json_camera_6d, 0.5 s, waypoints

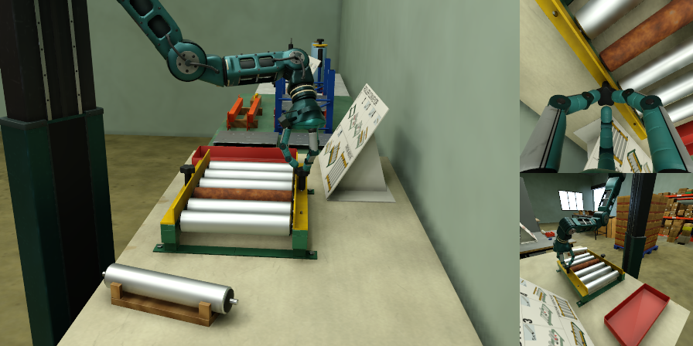R 107 -25 1330, -2 95 32, -38 -30 87, 22, tips 0 -20 152, 16 9 151, -17 10 153. Base. Camera 551, 1 -95 -32
{"arm": {"position": [0.107, -0.025, 1.330], "rotation": [-0.925, 0.104, -0.364, -0.378, -0.303, 0.875], "gripper": 0.022, "thumb": [0.000, -0.020, 0.152], "index": [0.016, 0.009, 0.151], "middle": [-0.017, 0.010, 0.153]}, "base": [0.000, 0.000, 0.000]}

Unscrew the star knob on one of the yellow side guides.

{"arm": {"position": [0.108, -0.020, 1.330], "rotation": [-0.177, 0.315, -0.933, -0.984, -0.065, 0.165], "gripper": 0.022, "thumb": [0.000, -0.019, 0.153], "index": [0.018, 0.010, 0.154], "middle": [-0.017, 0.009, 0.153]}, "base": [0.000, 0.000, 0.000]}
